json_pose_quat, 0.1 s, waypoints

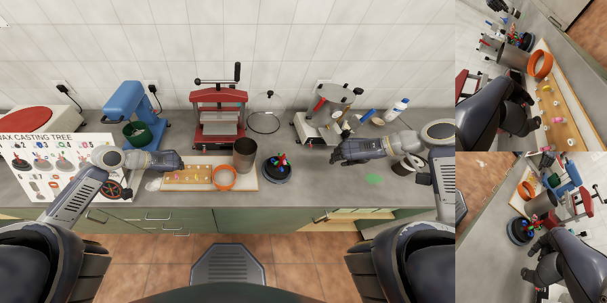R 411 -408 172, 23 -4 -97, 20 98 0, 13, tips 15 27 125, 15 67 125, 6 43 74, -10 40 66, -22 39 59. L 419 206 114, 36 -1 -93, -13 99 -6, 12, tips 15 -27 124, 15 -66 125, 6 -43 74, -10 -40 66, -21 -39 60. Base. Head 0 53. Camera 107 0 641, 61 0 -80, 0 -100 0
{"right": {"position": [0.411, -0.408, 0.172], "rotation": [0.119, 0.101, 0.988, -0.010], "gripper": 0.013, "thumb": [0.015, 0.027, 0.125], "index": [0.015, 0.067, 0.125], "middle": [0.006, 0.043, 0.074], "ring": [-0.010, 0.040, 0.066], "little": [-0.022, 0.039, 0.059]}, "left": {"position": [0.419, 0.206, 0.114], "rotation": [0.184, -0.069, 0.980, -0.017], "gripper": 0.012, "thumb": [0.015, -0.027, 0.124], "index": [0.015, -0.066, 0.125], "middle": [0.006, -0.043, 0.074], "ring": [-0.010, -0.040, 0.066], "little": [-0.021, -0.039, 0.060]}, "base": [0.000, 0.000, 0.000], "head": [0.000, 0.918]}

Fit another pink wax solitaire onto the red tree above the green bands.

{"right": {"rotation": [0.121, 0.108, 0.987, -0.006], "thumb": [0.015, 0.026, 0.124], "index": [0.015, 0.066, 0.126], "little": [-0.021, 0.039, 0.059]}, "left": {"position": [0.420, 0.223, 0.082], "rotation": [0.174, -0.068, 0.982, -0.014], "gripper": 0.013, "thumb": [0.016, -0.027, 0.125], "index": [0.015, -0.067, 0.125], "little": [-0.021, -0.039, 0.059]}, "base": [0.001, 0.000, 0.000], "head": [-0.014, 0.907]}
